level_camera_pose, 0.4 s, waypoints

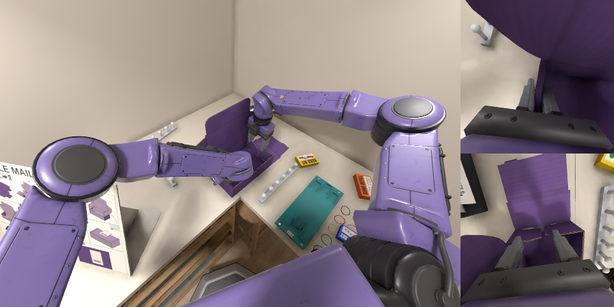R 116 517 494, -1 100 2, 67 2 -74, 60. L -62 563 360, -41 83 37, 74 7 67, 16. Base. Head -18 50. Camera 593, 0 76 65, 100 0 0
R529629374499600502567502426060 L484641340459583537574507567016 B500500500 E500500

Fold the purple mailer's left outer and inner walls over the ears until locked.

R529632374500600500567500426060 L484645341456581538575509566013
